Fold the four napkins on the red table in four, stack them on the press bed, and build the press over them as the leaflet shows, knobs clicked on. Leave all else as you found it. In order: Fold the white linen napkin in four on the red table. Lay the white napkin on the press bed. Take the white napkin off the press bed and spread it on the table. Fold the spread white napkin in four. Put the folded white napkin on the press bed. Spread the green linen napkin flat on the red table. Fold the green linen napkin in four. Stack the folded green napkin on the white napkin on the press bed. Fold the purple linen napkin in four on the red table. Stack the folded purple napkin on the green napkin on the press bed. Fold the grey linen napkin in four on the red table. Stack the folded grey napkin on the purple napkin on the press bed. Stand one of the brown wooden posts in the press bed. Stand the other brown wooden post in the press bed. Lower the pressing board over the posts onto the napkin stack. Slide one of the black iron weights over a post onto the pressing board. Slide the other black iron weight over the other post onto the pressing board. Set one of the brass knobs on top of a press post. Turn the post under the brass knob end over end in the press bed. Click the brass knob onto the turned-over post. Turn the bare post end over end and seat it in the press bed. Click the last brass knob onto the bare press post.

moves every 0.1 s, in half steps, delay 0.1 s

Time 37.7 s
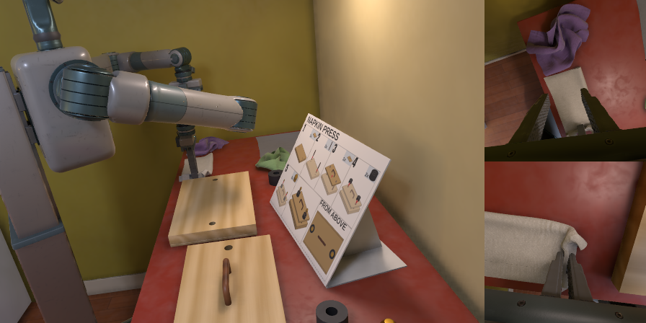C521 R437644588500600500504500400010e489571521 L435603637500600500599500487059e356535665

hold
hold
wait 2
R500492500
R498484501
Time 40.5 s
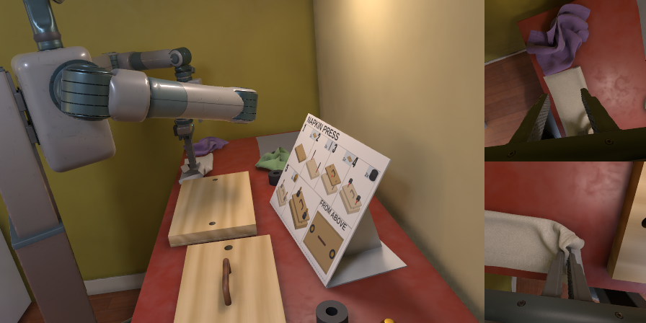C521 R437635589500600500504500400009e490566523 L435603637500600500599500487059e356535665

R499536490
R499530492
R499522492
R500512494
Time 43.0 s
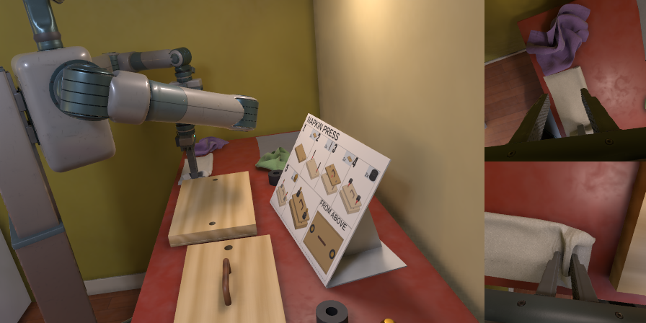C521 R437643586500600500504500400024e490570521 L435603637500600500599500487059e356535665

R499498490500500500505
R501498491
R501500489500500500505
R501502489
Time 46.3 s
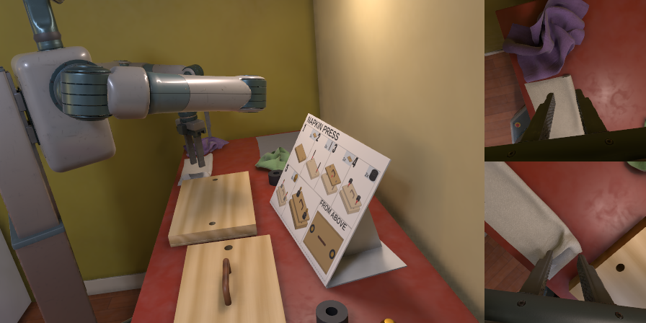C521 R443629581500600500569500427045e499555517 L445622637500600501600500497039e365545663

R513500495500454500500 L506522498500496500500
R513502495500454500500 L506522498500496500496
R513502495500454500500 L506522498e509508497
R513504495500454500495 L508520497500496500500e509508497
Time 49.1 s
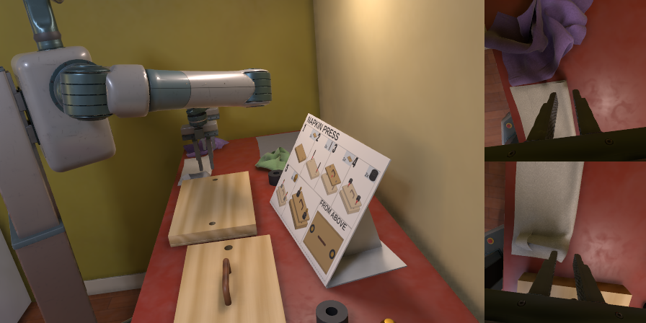C521 R451634580500600500600500504030e502552514 L448634637500600500600500504029e369550662

R494518496 L497518499
R494522496 L496524499
R492526494 L496526499
R492526494 L495528498499500498500
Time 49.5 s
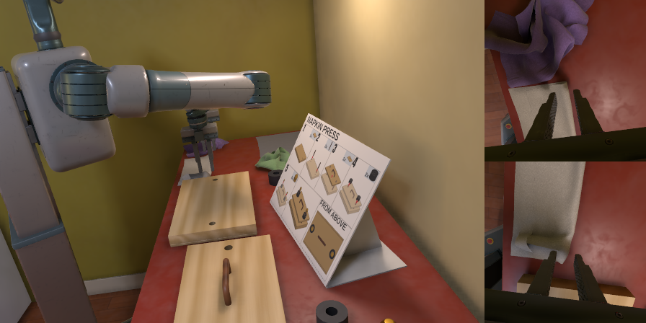C521 R450637579500600500600500504033e501554514 L448637638500600500600500504032e368552661

R492526494 L497526499
R494522494 L496524499
R496518493500500500503 L496520499
R496514495 L497514497
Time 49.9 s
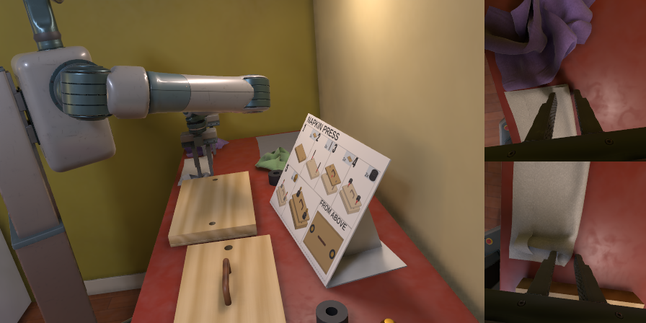C521 R449642579500600500600500504033e500557514 L447642638500600500600500504032e368554661

hold
L499502498
hold
L499498498
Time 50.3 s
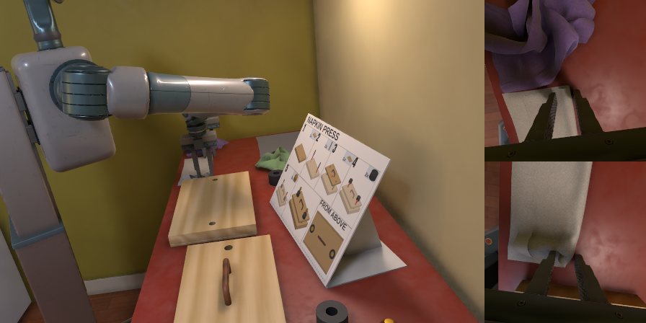C521 R448643579500600500600500504036e500558514 L447644638501600500600499504032e368555661

hold
hold
R499498498500500500493 L499498498500500500497
hold
hold
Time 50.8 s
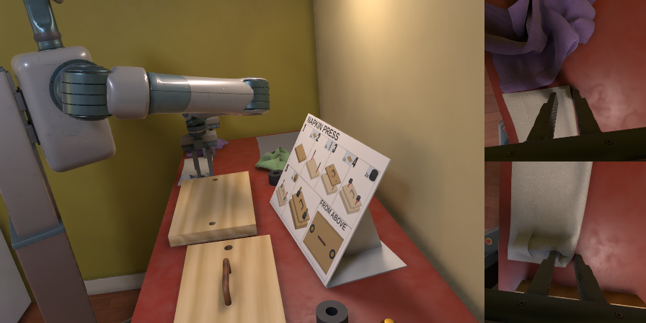C521 R448643579500600500600500504029e500558514 L447644638501600500600499504029e368555661

hold
R499498496500500500494 L499496498500500500496
hold
hold
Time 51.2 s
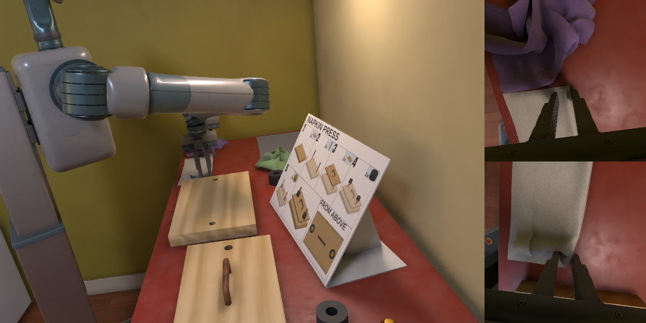C521 R448643579500600500600500504024e500558514 L447643638500600500600500504025e367555661

hold
R501498497502500499496 L499498496500500500494
hold
hold
hold
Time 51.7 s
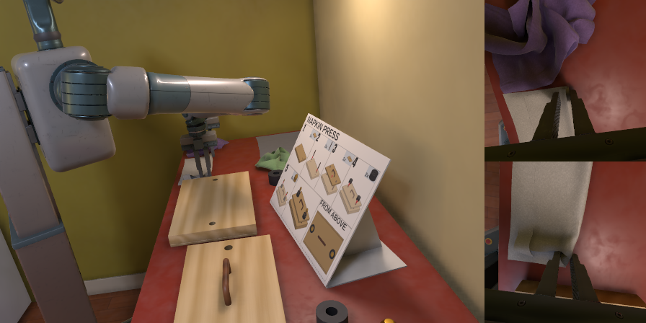C521 R448643578500600500600500504020e500558514 L447644638500600500600500504019e367555661

R499498498500500500494 L499498498500500500495
hold
R499498498500500500493 L499498498500500500493
R499498498500500500493 L499498498502500499493
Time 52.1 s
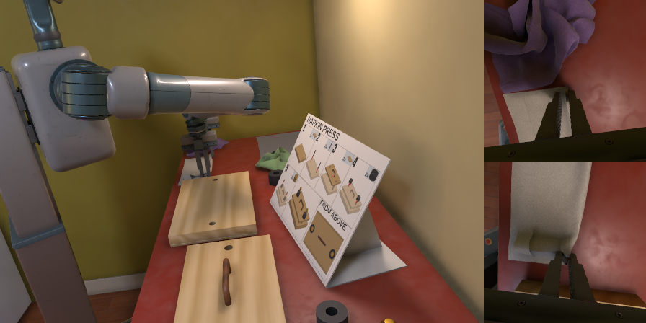C521 R449643579500600500600500504008e500558514 L447644638500600499600500504004e367555661

L499498498502500499495
hold
hold
hold
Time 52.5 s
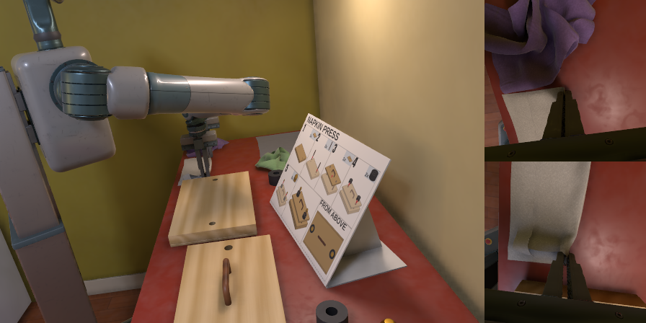C521 R449643579500600500600500504008e500558514 L447644638501600500600499504002e367555661

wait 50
R499486496 L499484496
R499472496 L501470496
R501454497 L501450497501498502500
R503442497 L503438497
R506434498501500502500 L503430497e508464506
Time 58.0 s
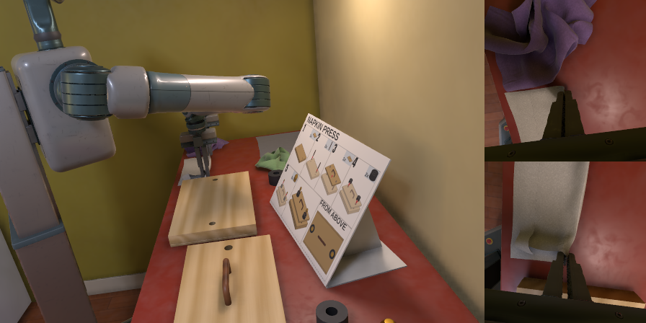C521 R449639579500600500600500504008e501554514 L447639638501600500600499504002e367552662

R508432497 L505428496
R511432496 L508428497
R516430497 L512430498
R522430497 L518430498
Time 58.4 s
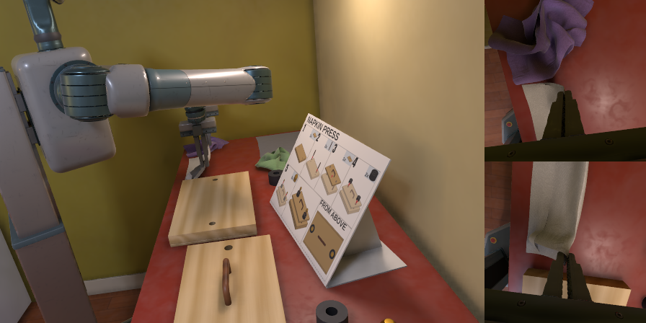C521 R450628578500600500600500504008e503547513 L448627638500600500600500505002e368546662

R527430499 L527430497
R533434497 L533432497
R537436496 L537436498
R541440496 L540440499
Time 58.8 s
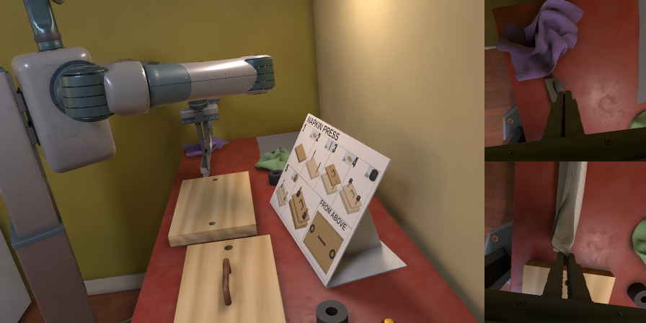C521 R455616579500600500600500504008e506540510 L453616638500600500600500505002e372542662

R544444498 L542444500500500500500
R548450498 L544450500
R550456498 L549454500e548478486
R552462497 L552460499e555476483
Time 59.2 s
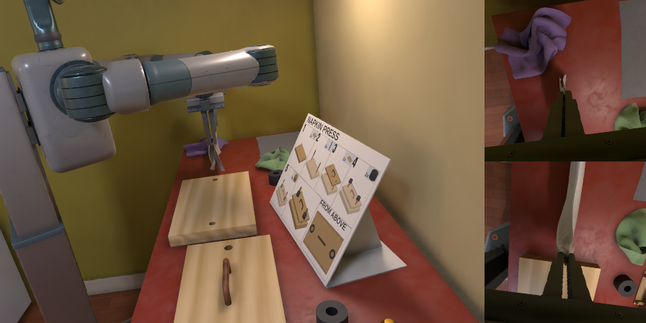C521 R462608579500600500600500504008e508534506 L460608639500600500600500505002e379538660

R552468497 L552466499
R544476498 L546476499
R537480498 L535480498
R521488499 L521488499
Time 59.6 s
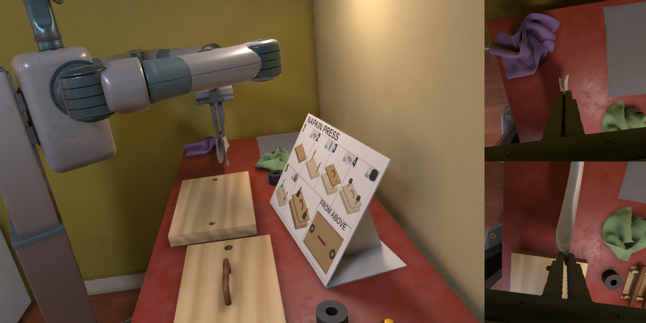C521 R471603579499600500600501504008e510532503 L468603639499600500600501505002e386535658

hold
R501496497 L501496497
hold
hold
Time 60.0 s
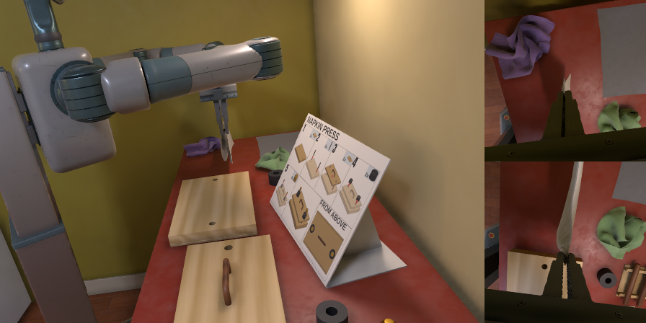C521 R473602579499600500600501504008e510531502 L470602639500600500600500504002e387535658

hold
hold
hold
hold
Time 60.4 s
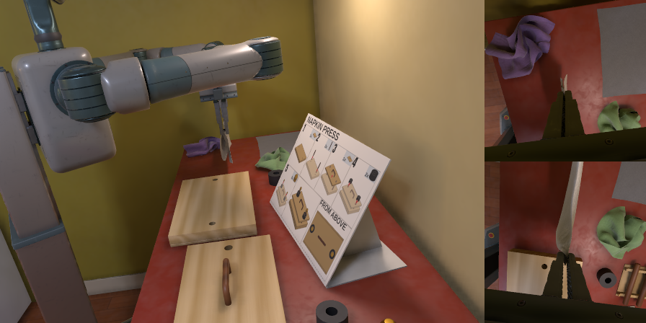C521 R473602579500600500600500504008e510531502 L470602639500600500600500505002e387535658

hold
hold
hold
hold
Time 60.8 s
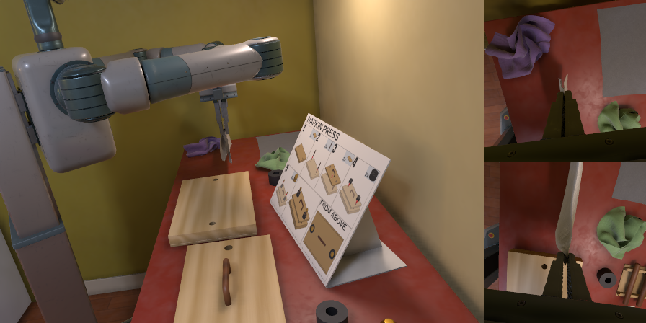C521 R473602579500600500600500504008e510531502 L470602639500600500600500505002e387535658

hold
hold
hold
hold
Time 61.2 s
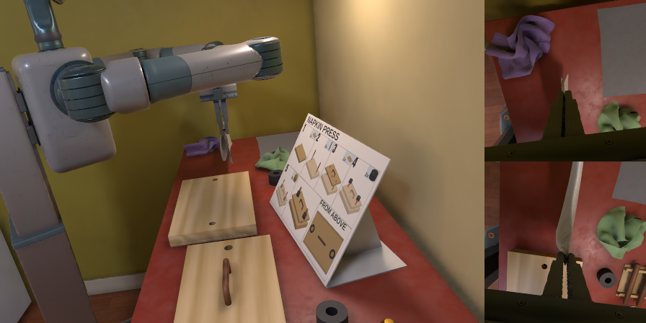C521 R473602579500600500600500504008e510531502 L470602639500600500600500505002e387535658

hold
hold
hold
hold
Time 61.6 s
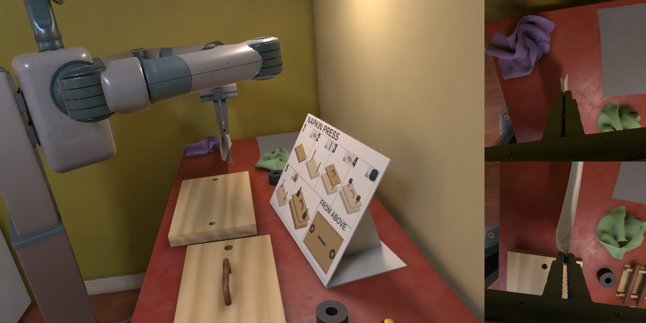C521 R473602579500600500600500504008e510531502 L470602639500600500600500505002e387535658

hold
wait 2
R499508496499500498500 L499506498499500498500
R497518497501500496500 L497518497501500496500
R492530496500500494500 L493530498500500494500
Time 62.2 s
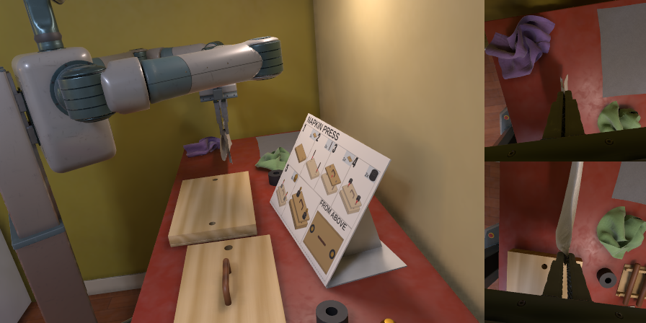C521 R473602579500600500600500504008e510532503 L470602639500600500600500505002e387536658

R489538498501500489500 L487538498501500491500
R482538498500500487500 L482538498501502489500
R478536497501500485500 L475536496502500487500
R471530495501500485500 L469530496501500485500
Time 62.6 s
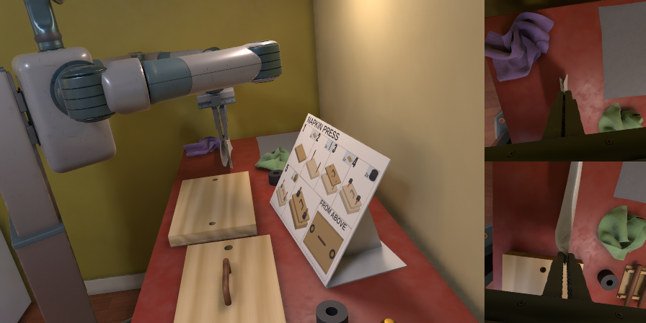C521 R471609579506600500600494504008e508534506 L468609639505600500600495504002e381540660

R465528495501500485500 L463526496500500483500
R460526495501500485500 L460524495500500483500
R458526495501500485500 L460524495500500483500
R460526495500500483500 L460526495500500483500
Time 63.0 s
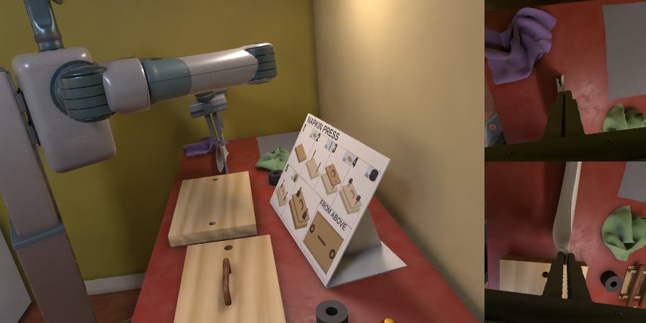C521 R465614578515599501599485504008e505536512 L462614639514599501599486504002e370543662

R463526496500500483500 L463524496500500483500
R463526496500500483500 L463526496500500483500
R463526496500500483500 L463524496500500483500
R463526496500500483500 L462526494500500483500
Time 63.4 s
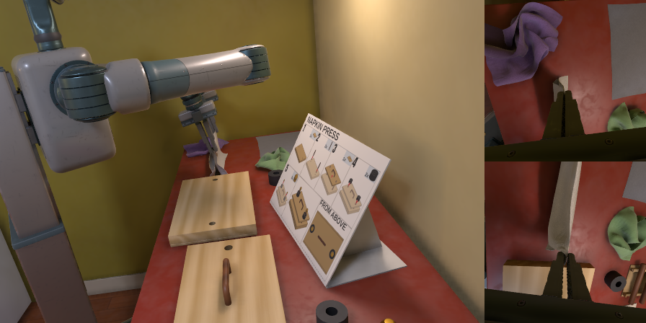C521 R459618578524597501597476504008e500537519 L456618638524597501597476504002e358546664

R463526496500500483500 L463524496500500483500
R463526496500500483500 L463526496500500483500e437508501
R465526495502500482500 L465526495500500483500
R465526495502500482500 L465528495500500483500
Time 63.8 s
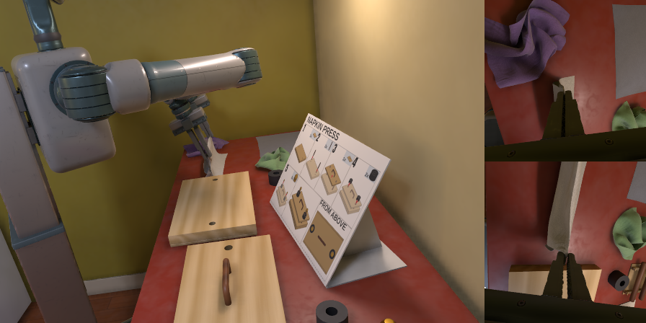C521 R453623578534594501594466504007e493540527 L450623638533594502594467504002e347548664

R465528495500500483500 L465528495500500483500
R466530495501498485500 L465530495500502483500
R466530495501498485500 L467530497500500483500
R467530497501500485500 L467530497500500483500
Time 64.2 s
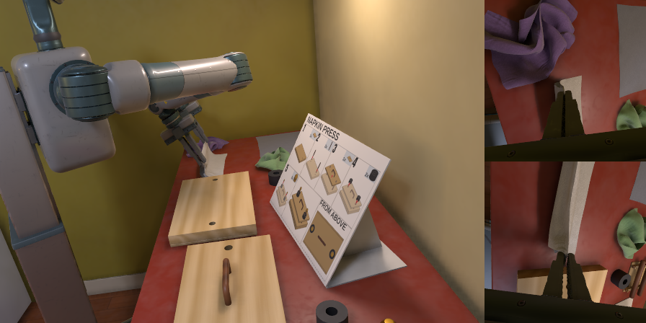C521 R447628578543590502590457504007e486543535 L444628638542591502590458504002e336550663

R467530497500500483500 L469530496500500483500
R467532497500500483500 L466530495500500483500
R467532497501500485500 L467530497501500485500
R467530497501500485500e448536533 L467530497501500485500
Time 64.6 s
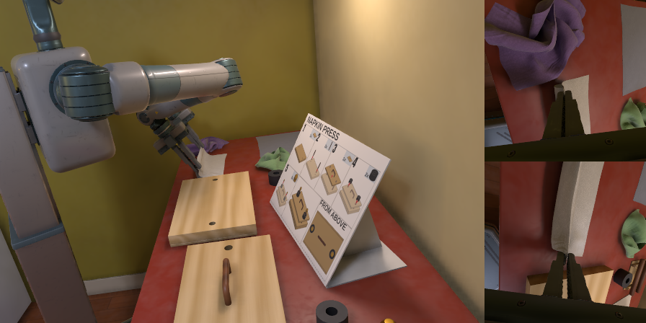C521 R442634578551586502586449504007e477548542 L439633638551586502586449504002e326552662

R466530495501500485500 L466530495501500485500
R469528496502500487500 L469528496501500485500
R471526495500500487500 L471526495500500487500
R476520498501500489500 L476520498501500489500
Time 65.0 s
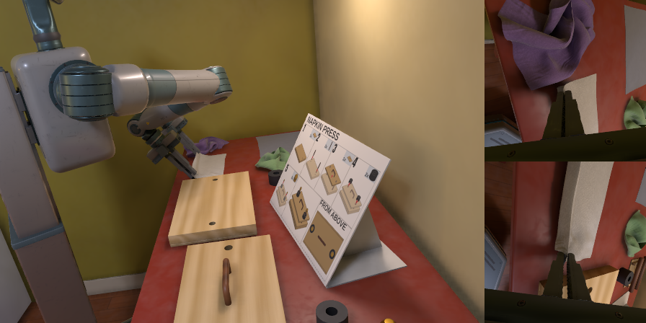C521 R436639577558581502581442503007e469553546 L434639637558581502581442503002e319553660

R482516496 L482516498
L490508497501500496500
hold
R499500498
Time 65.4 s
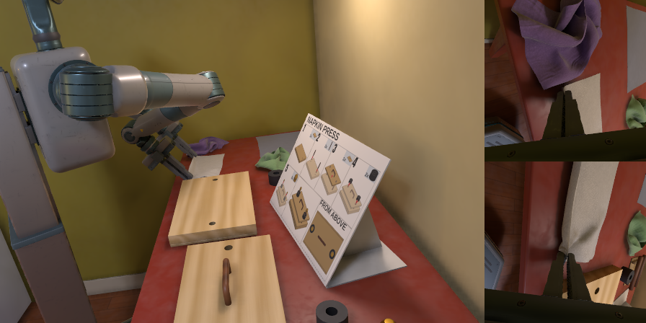C521 R434641577561579502579439503007e465555548 L431641637561579502579439504002e316553659

hold
hold
hold
R497496497499500498505 L496500499500500500510
R493492498499500498511 L493498498501500502514
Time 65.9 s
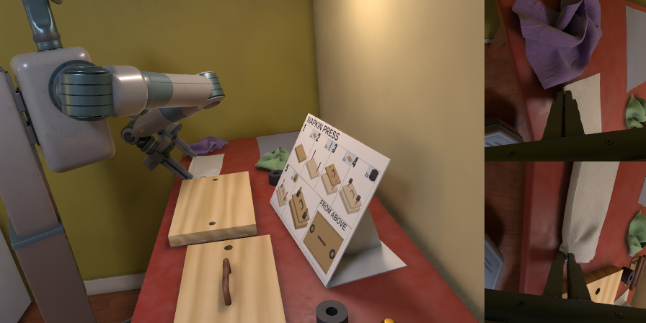C521 R434642577561579502579439503007e465555548 L431641637562579502579438503004e316553659

R490490497 L491494499
R490492497 L491494499
L493494498502500499500
R497496497
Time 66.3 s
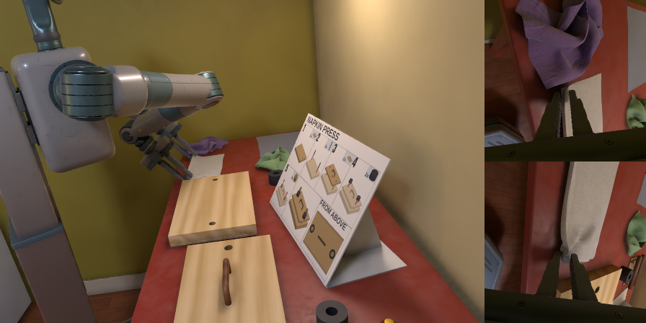C521 R432640577562578502578438503018e464555549 L430641638561579502579439503016e315553658

hold
hold
R499498498
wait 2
R486498496501500502500 L486496496
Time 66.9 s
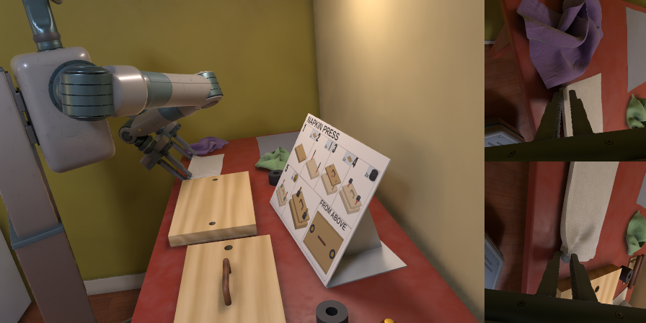C521 R432640577562578502578438503018e464555549 L430641637561579503579439503016e314553658

R473498496501500504500e492514501 L473496496499500503500
R461498497503498508500e488516502 L462494494500500506500
R456494496501498510505e493520498 L458492495499500511507
R461480497502500518500 L463478496500498517500
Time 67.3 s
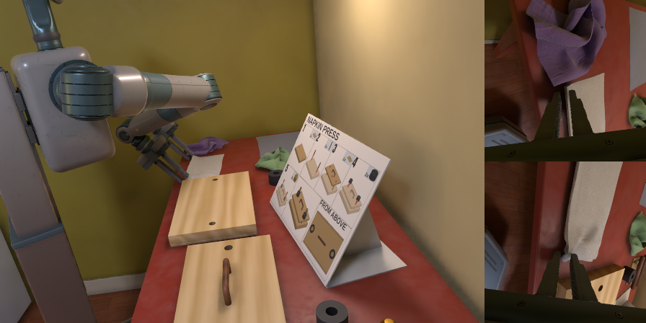C521 R427640577559581503580441503023e462557549 L424640637559581502581441503023e311550658

R469464496500500525503 L472464497500498523504
R482454498499500528500 L482452496499500528500
R488452496499500528500 L488448496500502530500
R495454498499500528500 L494448494500502530500
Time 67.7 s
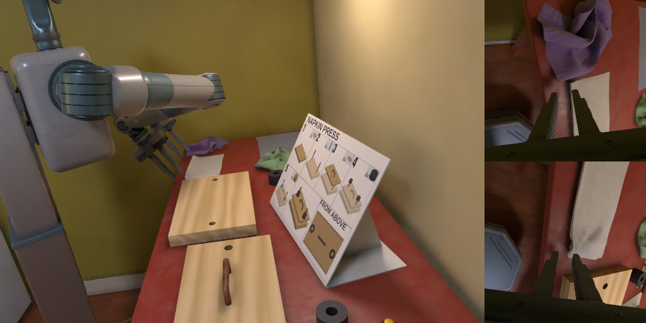C521 R423634577547588503588453504026e468555546 L421634637547588502588453504027e312547659

R499456496498500526505 L498450494499500528504
R506458498498500526500 L504452492498500526500
R509460497500500525500 L509454490498500526500
R514462497500500525500 L516454490498500526500e570492518
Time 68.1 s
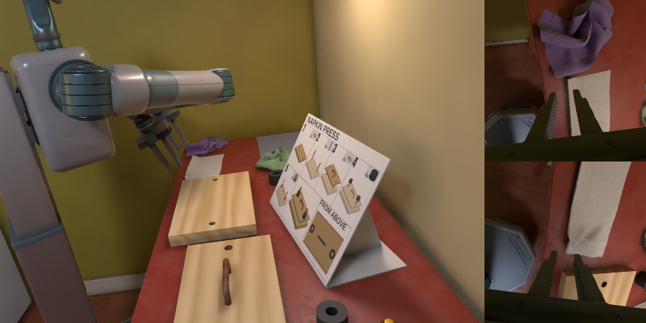C521 R423627577533594502594467504031e477552541 L421626636533594501594467504031e320546661

R518462498500500525504 L519454489500500525504e576490518
R525464498498500524500 L526454489500500525500
R529464498498500524500 L529456486500500525500
R535466498498500524500 L535456486500500523500
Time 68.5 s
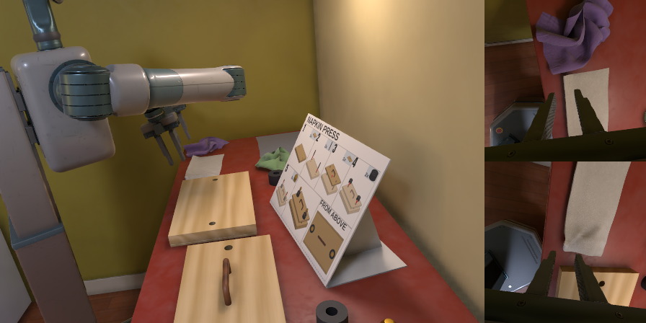C521 R427621577519598501598481504035e487550533 L425619635519598501598481504035e333544664

R538470500500500525504 L539458484500500523504
R542474498500500523500 L542460486500500523500
R542478498501500521500 L542464486499500522500
R537482498500500517500 L536470488500500517500
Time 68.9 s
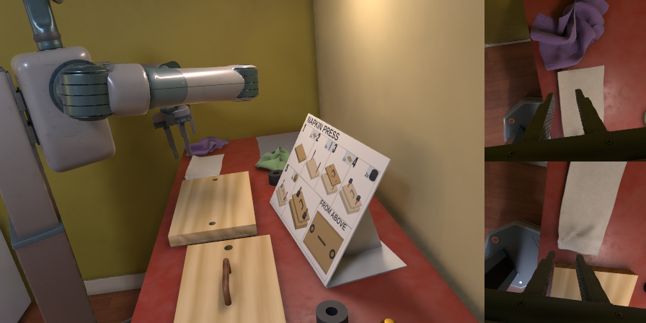C521 R434617577506600501600494504039e496549523 L432613633506600500600494504039e349543665

R529486498500500513500 L528478490500500513500
L516486492501500508500
hold
R501496497 L503496497
